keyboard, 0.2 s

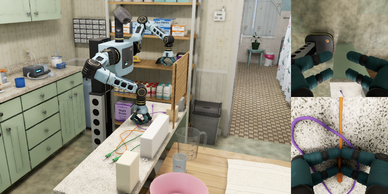R -21 709 1522, 1 100 1, -92 0 39, 0, tips 19 -5 110, 19 8 110, -19 10 109, -19 -9 109. L 189 508 2219, 0 100 0, 94 0 -34, 22, tips 19 19 109, 19 -19 109, -19 -19 109, -19 19 109. Base. Camera 1563, 0 33 94, 100 -1 0

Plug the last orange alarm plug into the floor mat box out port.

R> thumb 0 10 -10 index 0 -14 -15 middle 0 -14 -15 ring 0 14 -14 L> x1
